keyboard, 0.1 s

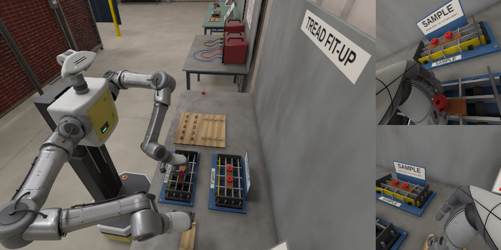R -42 808 364, 3 87 50, 100 0 -6, 21, tips 14 25 134, 17 77 136, 7 47 80, -11 43 71. L -62 896 627, -1 100 -1, -94 -1 -35, 34, tips 14 -25 134, 26 -76 135, 7 -76 135, -11 -43 71. Base. Camera 959, -2 66 75, 100 3 0

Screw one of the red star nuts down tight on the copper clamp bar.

L> x3 index 0 1 0 middle 0 1 0
